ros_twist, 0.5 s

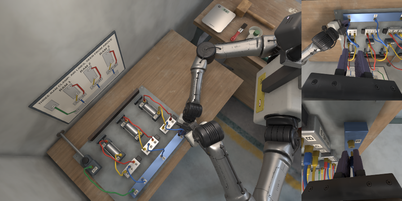R 426 255 86, 13 56 -82, -97 23 0, 11. L 414 310 379, 11 -10 -99, 65 76 -1, 19. Base. Camera 563 454 1170, 7 -30 -95, -97 -23 0

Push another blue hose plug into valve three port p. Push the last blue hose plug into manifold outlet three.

right_twist: {linear: {x: 0.000, y: 0.000, z: 0.000}, angular: {x: 0.00, y: 0.00, z: 0.00}}
right_gripper: {position: 0.000}
left_twist: {linear: {x: 0.006, y: -0.006, z: 0.019}, angular: {x: 0.16, y: 0.19, z: 0.00}}
left_gripper: {position: 0.019}
cmd_vel: {linear: {x: 0.000, y: 0.000}, angular: {z: 0.000}}
